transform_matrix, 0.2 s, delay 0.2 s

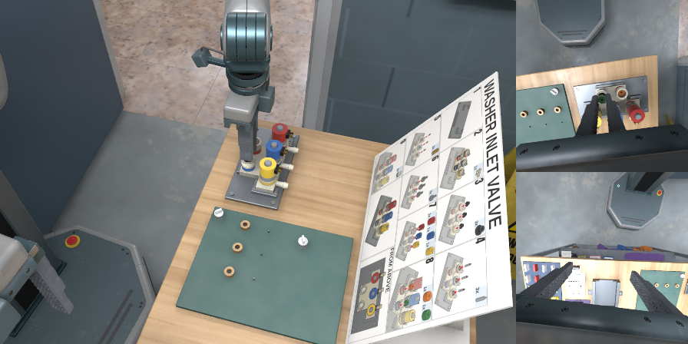R 476 -277 238, 0 0 -100, 0 100 0, 128. L 535 232 73, 0 0 -100, -10 99 0, 16. Camera 777 -346 776, -23 59 -78, 93 36 0
right matrix: -1.000 0.001 -0.002 0.476 0.001 1.000 0.000 -0.277 0.002 0.000 -1.000 0.238; gripper: 0.128
left matrix: -0.995 -0.103 -0.001 0.535 -0.103 0.995 -0.001 0.232 0.002 -0.001 -1.000 0.073; gripper: 0.016

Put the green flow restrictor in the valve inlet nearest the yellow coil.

right matrix: -1.000 0.000 -0.002 0.475 0.000 1.000 0.001 -0.277 0.002 0.001 -1.000 0.238
left matrix: -0.995 -0.104 0.001 0.535 -0.104 0.995 -0.001 0.231 -0.001 -0.001 -1.000 0.070; gripper: 0.013
